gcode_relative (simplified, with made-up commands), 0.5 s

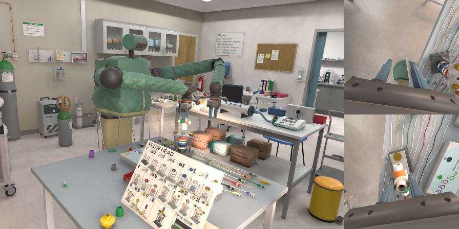R 660 24 228, 0 -1 -100, 44 -90 1, 33. L 689 282 227, 0 0 -100, 5 -100 0, 48. Base. Camera 1728 -1132 642, -70 68 -23, 69 73 5

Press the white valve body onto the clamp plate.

T1 G91 G1 X0.6 Y0.4 Z-1.7 A0.2 B0.1 C0.4 S19.2
T2 G91 G1 X-0.3 Y-0.4 Z0.3
